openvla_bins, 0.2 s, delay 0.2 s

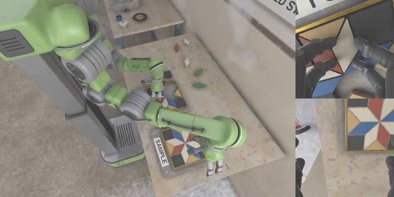R 228 228 643, 6 55 83, -29 -79 54, 126, tips 18 -74 147, 18 74 147, -18 74 147, -18 -74 147. L 59 -22 997, 6 55 83, 9 -84 54, 23, tips 18 20 147, 18 -19 146, -18 -20 146, -18 19 146. Base. Camera 867, -6 -55 -83

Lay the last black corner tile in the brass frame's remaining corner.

128 128 128 128 128 128 255 128 128 128 128 128 128 128 128 128 128 128 128 136 105 132 129 136 137 106 128 136 128 128 120 128 128 120 128 128 136 128 128 128 128
